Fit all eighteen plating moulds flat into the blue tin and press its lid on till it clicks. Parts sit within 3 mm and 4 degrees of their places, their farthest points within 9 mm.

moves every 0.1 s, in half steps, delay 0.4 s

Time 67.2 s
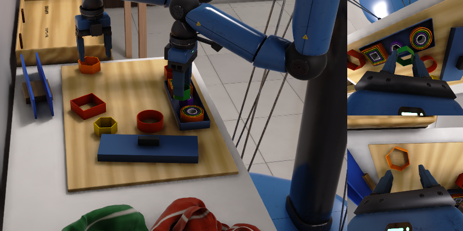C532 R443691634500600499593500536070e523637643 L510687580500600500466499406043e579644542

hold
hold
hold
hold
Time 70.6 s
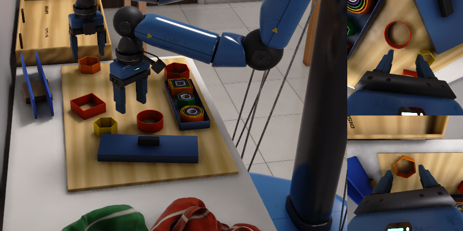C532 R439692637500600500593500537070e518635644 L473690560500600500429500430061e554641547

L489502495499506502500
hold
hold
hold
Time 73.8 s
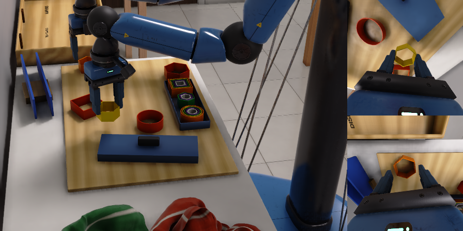C532 R439692637500600500593500537070e518635644 L462687553500600500415500447051e541636546

L593500558501516498500
L593500558501516498500
L593502558501516498500
L591504558501518498500
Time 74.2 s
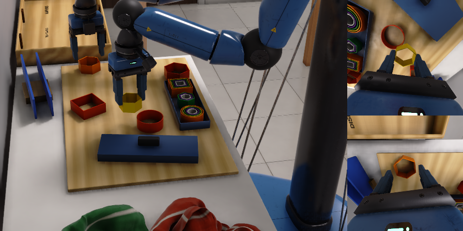C532 R439692637500600500593500537070e518635644 L478685563499600500410499457051e553641547

L579506550501518498500
L565508541502516501500
L544510528502512501500
L526508517501506498500
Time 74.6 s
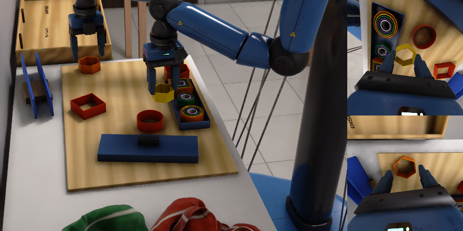C532 R439692637500600500593500537070e518635644 L499685576500600500405500469051e569644546

L510504507501502498500
hold
L500500500
hold
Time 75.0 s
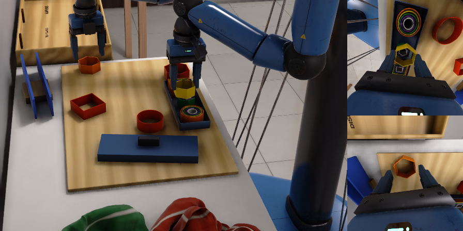C532 R439692637500600500593500537070e518635644 L511687584499600500402499480051e578644543

hold
R500502500 L500506500
R500508500 L500514500
R500514500 L500524500
R501518498 L500530500
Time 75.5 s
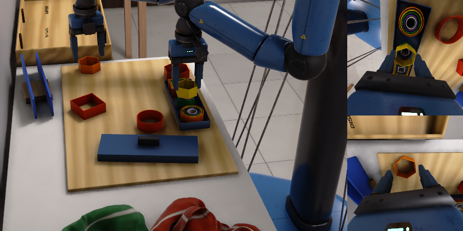C532 R439692637500600500593500537070e518635644 L512687584500600500402500480051e579644542

R501520498 L500530500
R500518500 L500526500
R500512500 L500518500
R500506500 L500510500
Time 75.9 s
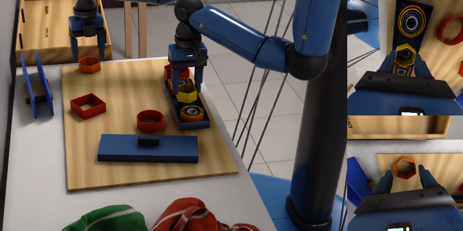C532 R439694637500600500593500537070e518635644 L512691584500600500402500480051e579644542

L500504500
R500500500
R500500500499500502486 L500500500500500500510
L500500500500500500507
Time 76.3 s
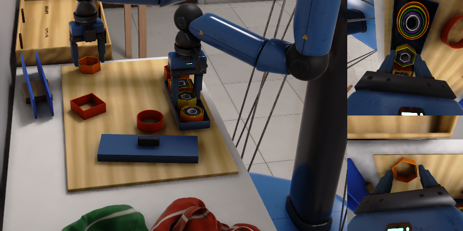C532 R439698637500600500593499537070e518635644 L512697584500600500402500480051e580644542

hold
hold
hold
hold
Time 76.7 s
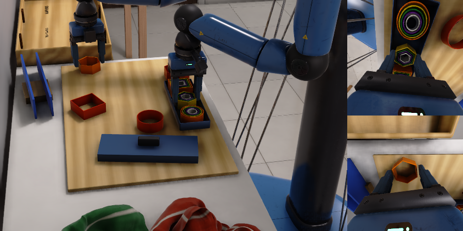C532 R439698637500600500593500537070e518635644 L512697584500600500402500480051e580644542

R500496500 L500496500
R500482500 L500476500
R500466500 L500458500500500500520
R503454499 L497452491
R508450496501502498500 L492456479
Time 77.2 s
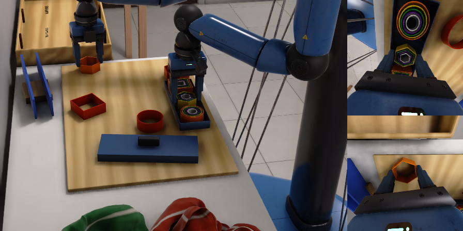C532 R439698637500600500593500537058e518635644 L512697584500600500402500480058e580644542

R516462490 L483468466
R524478482500502500500 L478482456
R541490469500504500500 L475492446
R557494457500506500500 L471496439
